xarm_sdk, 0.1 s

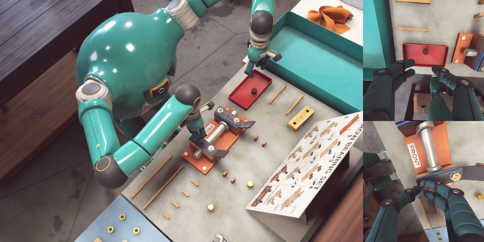R 391 -88 113, -1 1 -100, 96 -28 -1, 7, tips 0 -14 145, 12 11 147, -12 8 146. L 420 238 142, -1 0 -100, -2 -100 0, 34, tips 0 26 145, 12 -25 146, -12 -25 147. Base. Camera 816 -483 1209, -39 32 -86, 76 64 -11
right.set_servo_cartesian([390.6, -87.8, 113.5, -179.4, -0.4, 73.8])
right.set_gripper_position(45)
right.move_thumb(0.0, -14.3, 145.3)
right.move_index(11.5, 11.4, 146.7)
right.move_middle(-11.5, 7.6, 146.0)
left.set_servo_cartesian([419.8, 237.8, 142.1, -179.9, 0.3, -1.3])
left.set_gripper_position(228)
left.move_thumb(0.0, 25.8, 145.1)
left.move_index(11.5, -25.2, 146.2)
left.move_middle(-11.5, -25.1, 146.8)
base.move(0.0, 0.0, 0.0)

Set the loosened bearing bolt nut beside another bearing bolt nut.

right.set_servo_cartesian([390.9, -88.8, 107.5, -179.4, -0.3, 73.9])
right.set_gripper_position(0)
right.move_thumb(0.0, -7.8, 143.0)
right.move_index(11.5, 5.1, 144.3)
right.move_middle(-11.5, 3.4, 144.6)
left.set_servo_cartesian([419.7, 237.8, 141.8, -179.9, 0.3, -1.3])
left.set_gripper_position(227)
left.move_thumb(0.0, 25.7, 145.0)
left.move_index(11.5, -25.1, 146.1)
left.move_middle(-11.5, -25.8, 146.5)
base.move(-0.1, 0.0, 0.0)
